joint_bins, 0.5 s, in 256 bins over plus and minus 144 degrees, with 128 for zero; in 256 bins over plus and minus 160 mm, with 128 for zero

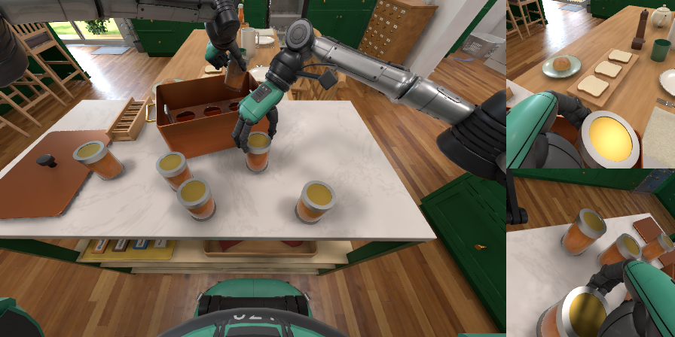R joints 92 29 -77 83 117 -84 -66, 476 -10 113, -1 0 -100, -51 86 0, 62, tips 16 8 125, 23 86 125, 6 85 125, -10 43 56, -22 42 51. L joints 122 14 -118 67 72 -59 124, 739 60 193, 43 -37 -83, -65 -76 1, 53, tips 17 -13 125, 23 -81 125, 6 -81 125, -10 -43 56, -22 -42 51. Torso joints 215. Base. Head 0 43. Camera 151 0 416, 61 0 -79, 0 -100 0

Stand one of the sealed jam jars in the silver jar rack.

128 128 128 128 128 128 128 126 128 128 128 128 128 128 128 128 128 128 128 128 128 128 128 129 128 128 128 129 128 127 102 128 128 128 128 128 128 128 128 128 128 128 128 128 128 128 128 128 128 128 128 128
